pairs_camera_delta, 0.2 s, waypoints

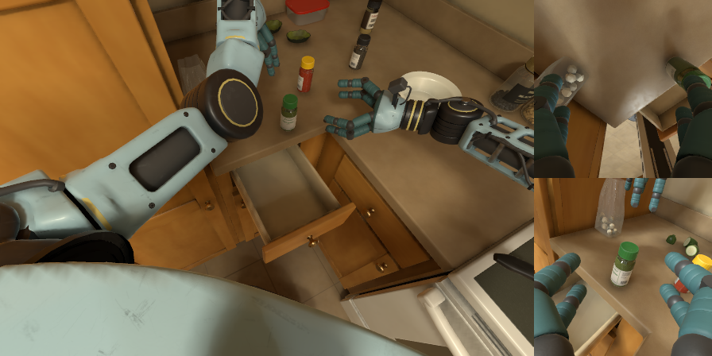R 160 -162 538, -87 -25 43, 38 -89 25, 80, tips 19 -48 131, 19 48 131, -19 48 131, -19 -48 131. L -46 -283 571, 0 51 86, 95 28 -16, 112, tips 19 66 131, 19 -66 131, -19 -66 131, -19 66 131. Camera 1437, 0 -50 -86

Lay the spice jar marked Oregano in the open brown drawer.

R: position x=-32 y=+2 z=+38 rotation rx=-7.6 ry=-5.7 rz=+18.1 grip=+1 thumb thumb_x=+0 thumb_y=+1 thumb_z=-1 index index_x=+0 index_y=+1 index_z=+0 middle middle_x=+0 middle_y=+1 middle_z=+0 ring ring_x=+0 ring_y=-1 ring_z=+0 | L: position x=-1 y=+0 z=+0 rotation rx=+0.0 ry=+0.0 rz=+0.0
